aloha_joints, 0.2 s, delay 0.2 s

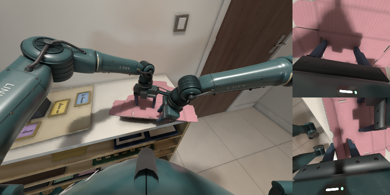R joints 108 38 -117 123 -97 50 1, 398 -63 51, 20 32 -93, 98 -10 17, 41. L joints 102 4 -120 70 -63 71 46, 499 6 15, -8 2 -100, -20 -98 0, 85. Torso joints 349. Base. Head 0 43. Camera 110 0 433, 73 0 -68, 0 -100 0
[1.779, 0.066, -2.098, 1.224, -1.108, 1.237, 0.802, 0.77, 1.887, 0.663, -2.034, 2.150, -1.690, 0.867, 0.016, 0.38, 0.349, 0.000, 0.000, 0.000, 0.000, 0.751]

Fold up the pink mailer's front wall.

[1.750, 0.054, -2.107, 1.206, -1.105, 1.240, 0.780, 0.77, 1.783, 0.757, -1.982, 1.963, -1.418, 0.748, -0.378, 0.37, 0.349, 0.000, 0.000, 0.000, 0.002, 0.751]
